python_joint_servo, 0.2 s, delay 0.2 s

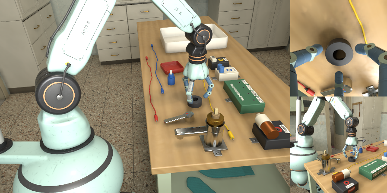R joints 61 27 106 12 43 76, 218 -419 42, 0 1 -100, -82 -57 0, 68, tips 0 -41 146, 36 21 147, -36 21 146. Torso joints 246. Base. Camera -596 -329 562, 84 11 -54, 9 -99 -7
arm.servo_j([1.059, 0.479, 1.854, 0.212, 0.746, 1.325])
arm.gripper.move(0.068)
arm.move_thumb(0.000, -0.041, 0.146)
arm.move_index(0.036, 0.021, 0.147)
arm.move_middle(-0.036, 0.021, 0.146)
torso.move(0.246)
base.move(0.000, 0.000, 0.000)

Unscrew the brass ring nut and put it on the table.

arm.servo_j([1.091, 0.336, 1.781, 0.170, 0.961, 1.707])
arm.gripper.move(0.064)
arm.move_thumb(0.000, -0.039, 0.146)
arm.move_index(0.033, 0.019, 0.146)
arm.move_middle(-0.034, 0.020, 0.146)
